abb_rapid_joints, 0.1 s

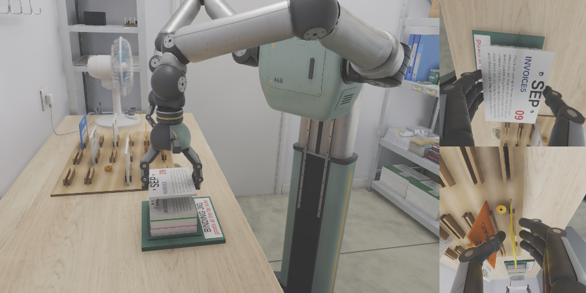R joints 11 128 -44 132 -27 20 -26, 330 -424 101, 17 29 -94, -86 52 0, 23, tips 0 -21 145, 23 19 146, 0 19 146, -23 19 147. L joints 111 1 -120 73 -68 29 -49, 591 -1 122, -1 0 -100, 86 -51 -1, 100, tips 0 61 145, 23 -57 147, 0 -57 147, -23 -57 147. Torso joints 774. Base. Camera 1026 614 485, -65 -68 -34, -73 68 3
T_ROB_R: MoveAbsJ [11.2,127.9,-44.1,132.3,-26.6,20.0,-26.5], vmax, fine, tool0;
T_ROB_R: g_MoveTo 22.5;
T_ROB_R: Set_thumb [0.0,-21.4,145.2];
T_ROB_R: Set_index [23.0,19.4,146.4];
T_ROB_R: Set_middle [0.0,18.8,146.3];
T_ROB_R: Set_ring [-23.0,19.2,146.7];
T_ROB_L: MoveAbsJ [111.5,0.5,-119.7,72.7,-68.1,29.4,-48.9], vmax, fine, tool0;
T_ROB_L: g_MoveTo 100.5;
T_ROB_L: Set_thumb [0.0,61.3,145.3];
T_ROB_L: Set_index [23.0,-56.8,147.1];
T_ROB_L: Set_middle [0.0,-56.9,147.0];
T_ROB_L: Set_ring [-23.0,-57.0,146.8];
Set_torso [774.0];
Set_base [0.0,0.0,0.0];

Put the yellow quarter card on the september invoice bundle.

T_ROB_R: MoveAbsJ [11.2,127.9,-44.0,132.3,-26.6,20.0,-26.4], vmax, fine, tool0;
T_ROB_R: g_MoveTo 18.3;
T_ROB_R: Set_thumb [0.0,-17.4,145.2];
T_ROB_R: Set_index [23.0,16.4,146.4];
T_ROB_R: Set_middle [0.0,15.8,146.3];
T_ROB_R: Set_ring [-23.0,15.2,146.7];
T_ROB_L: MoveAbsJ [110.9,0.4,-119.8,72.5,-67.8,29.0,-48.7], vmax, fine, tool0;
T_ROB_L: g_MoveTo 85.6;
T_ROB_L: Set_thumb [0.0,49.5,146.7];
T_ROB_L: Set_index [23.0,-50.7,147.8];
T_ROB_L: Set_middle [0.0,-50.7,147.7];
T_ROB_L: Set_ring [-23.0,-50.1,147.6];
Set_base [0.0,0.1,0.0];
